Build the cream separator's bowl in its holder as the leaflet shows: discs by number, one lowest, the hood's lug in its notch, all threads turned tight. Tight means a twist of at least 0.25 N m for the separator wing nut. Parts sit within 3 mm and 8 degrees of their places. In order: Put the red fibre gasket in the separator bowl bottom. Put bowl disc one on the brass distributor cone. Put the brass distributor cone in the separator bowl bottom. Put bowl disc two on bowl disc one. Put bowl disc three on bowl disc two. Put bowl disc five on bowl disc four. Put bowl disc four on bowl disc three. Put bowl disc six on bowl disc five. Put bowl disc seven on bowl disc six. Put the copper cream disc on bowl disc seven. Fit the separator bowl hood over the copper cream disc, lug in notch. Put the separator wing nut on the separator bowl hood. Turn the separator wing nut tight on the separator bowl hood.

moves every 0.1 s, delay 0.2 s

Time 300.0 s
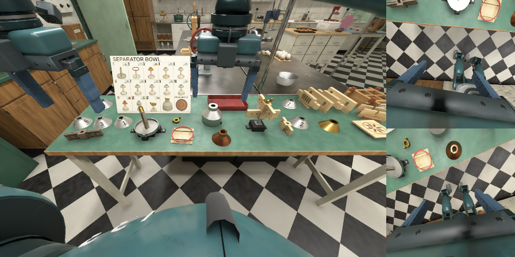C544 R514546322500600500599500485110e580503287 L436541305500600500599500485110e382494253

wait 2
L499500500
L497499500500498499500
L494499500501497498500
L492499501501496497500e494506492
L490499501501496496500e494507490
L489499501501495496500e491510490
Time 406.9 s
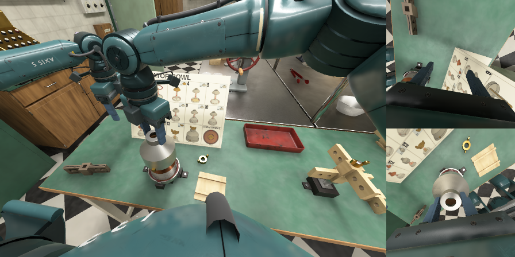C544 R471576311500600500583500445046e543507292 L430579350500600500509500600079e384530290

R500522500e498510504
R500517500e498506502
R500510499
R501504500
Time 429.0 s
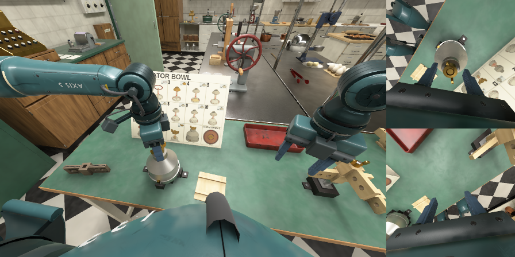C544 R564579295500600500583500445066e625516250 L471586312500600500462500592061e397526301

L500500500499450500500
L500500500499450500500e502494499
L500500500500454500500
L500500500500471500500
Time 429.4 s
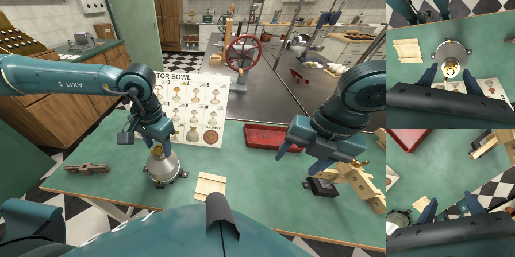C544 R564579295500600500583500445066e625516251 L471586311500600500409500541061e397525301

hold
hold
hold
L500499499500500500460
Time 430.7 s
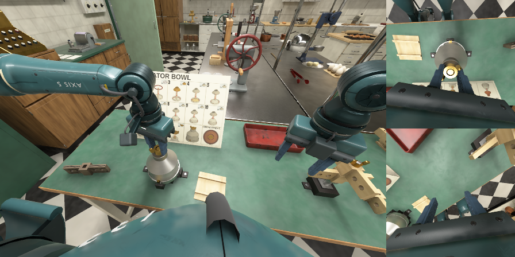C544 R564579295500600500583500445066e625516251 L471586311500600500413500550031e397524301

L501500500501555499500
L501500500500554499500e499503500
L501500499501554499500
L501500499501554499500
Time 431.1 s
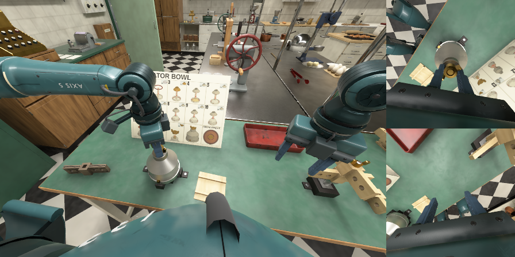C544 R564579295500600500583500445066e625516250 L471586311500600500478500597031e397526301

L501500499501554499500e499503500
L501500499501555499500
L501500499501555499500
L501500499500554500500
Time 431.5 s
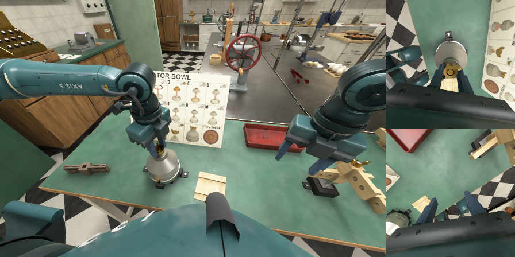C544 R564579295500600500583500445066e625516250 L471586311500600500556500583031e397527301

L501500499500554499500e500501500
L501500499500554499500
L500500499501555499500
L500500500501554499500
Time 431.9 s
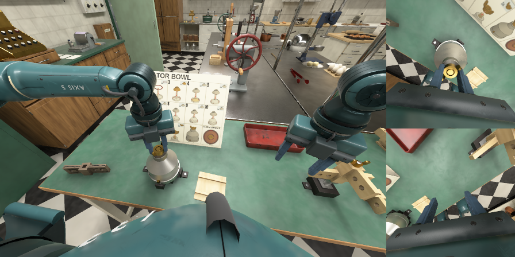C544 R564579295500600500583500445066e625516250 L471586311499600500599501515031e397529302

L500500500500554499500e497502499
L500500500500554499500
L500500499500554499500
L500500499500551499500
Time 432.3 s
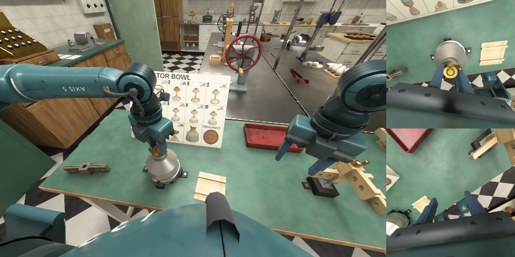C544 R564579295500600500583500445066e625516250 L471586311499600500578501438031e397530302

L500500499500532499500
hold
hold
hold
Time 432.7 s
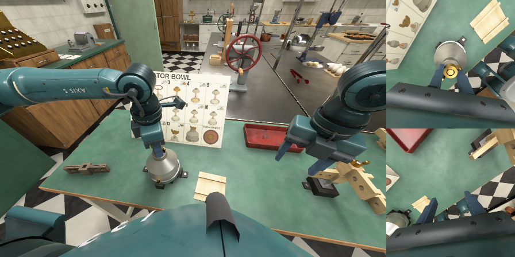C544 R564579295500600500583500445066e625516250 L471586311500600501531501405031e397532302

L500500499499492500530
L500500499499481500500e499495499
L500500499499466500500
L500500500500454500500
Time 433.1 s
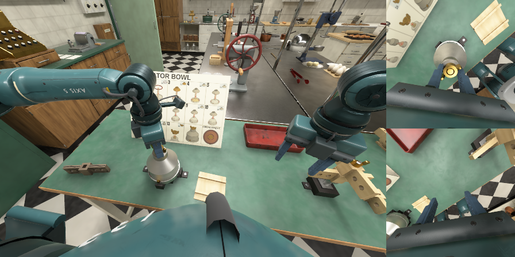C544 R564579295500600500583500445066e625516251 L471586311500600500538500408040e397532302

L500500500500448500500
L500500500499447500500e499495499
L500500500499447500500
L500500500499448500500
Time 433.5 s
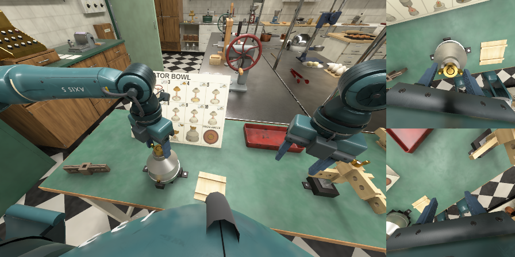C544 R564579295500600500583500445066e625516250 L471586311500600500589500454061e397531302

L500500500499447500500
L500500500500447500500
L500500500500447500500e501494499
L500500500499448500500
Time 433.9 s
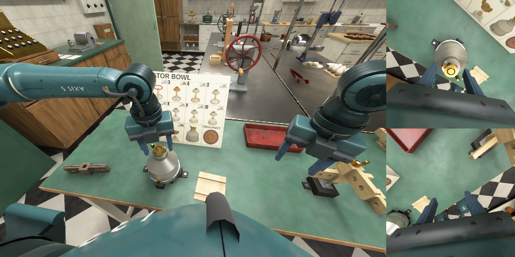C544 R564579295500600500583500445066e625516251 L471586311500600500591500541061e397529302

L500500500499448500500
L500500500499447500500
L500500500499447500500e501494499
L500500500499447501500
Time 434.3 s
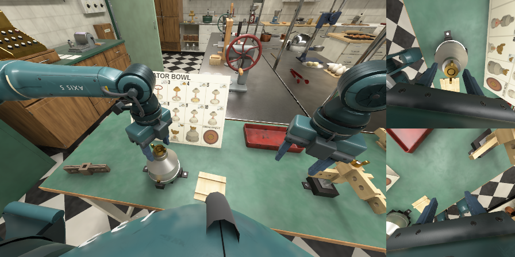C544 R564579295500600500583500445066e625516251 L471586311500600500543500590061e397528301

L500500500500448501500
L500500500500447500500
L500499500500447500500e501495499
L500500500499448500500
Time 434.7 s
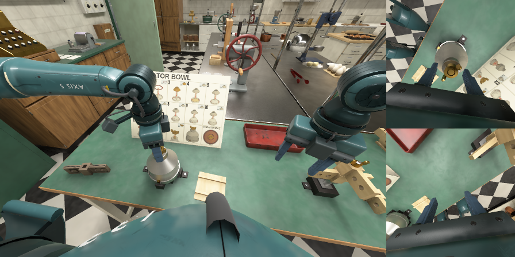C544 R564579295500600500583500445066e625516251 L471587311499600500465500594061e397526301

L500500500499448500500
L500500500499447500500e502495499
L500500500500447500500
L500500500500447501500
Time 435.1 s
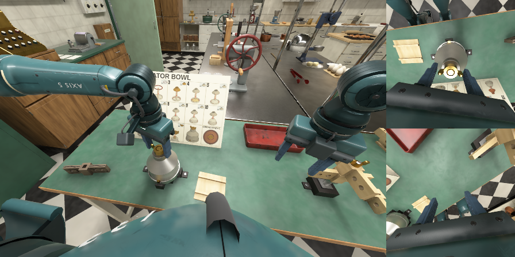C544 R564579295500600500583500445066e625516251 L471586311500600500408500540061e397525301

L500500500499447501500e502494500
L500500500499447500500
L500500500499447500500
L500500500499447500500
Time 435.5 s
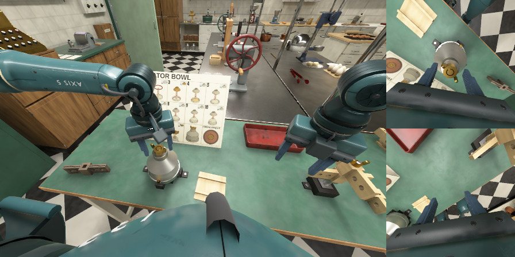C544 R564579295500600500583500445066e625516250 L471586311500600500408500461061e398522301

L500500500500448500500e501493498
L500500500500451501500
L500500499499469500500
L500500500
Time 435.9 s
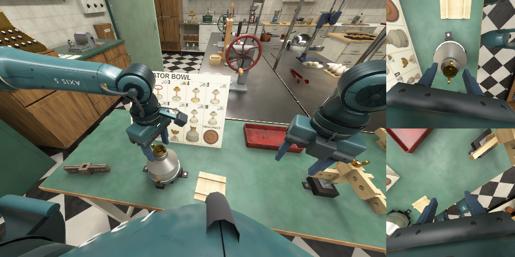C544 R564579295500600500583500445066e625516251 L471586311500600501463500407061e398520300

L500500500500499500500
hold
hold
L500500501500501500460
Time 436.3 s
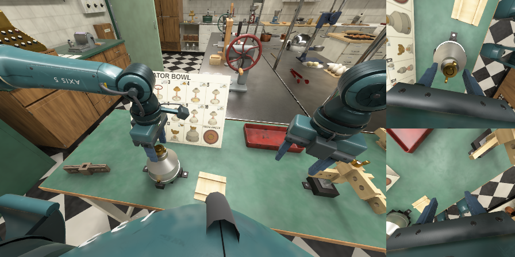C544 R564579295500600500583500445066e625516250 L471586311500600500481500402061e398519300

L501500501500501500460
L501500500500501500460
L500500500500503500460
L500500500500512500460
